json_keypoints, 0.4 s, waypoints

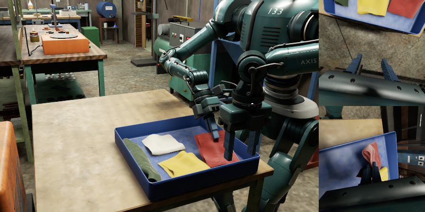R 332 76 70, 3 62 -78, 5 78 62, 5. L 444 313 164, 1 1 -100, -100 8 -1, 57. Base. Camera 891 757 518, -43 -83 -37, -89 45 2
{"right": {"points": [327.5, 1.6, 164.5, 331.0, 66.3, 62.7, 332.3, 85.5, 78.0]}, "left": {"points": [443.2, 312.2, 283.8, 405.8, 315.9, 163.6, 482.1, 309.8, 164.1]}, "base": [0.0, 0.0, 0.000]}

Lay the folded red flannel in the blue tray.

{"right": {"points": [326.8, -1.8, 160.7, 330.0, 61.4, 58.0, 331.3, 80.8, 72.9]}}
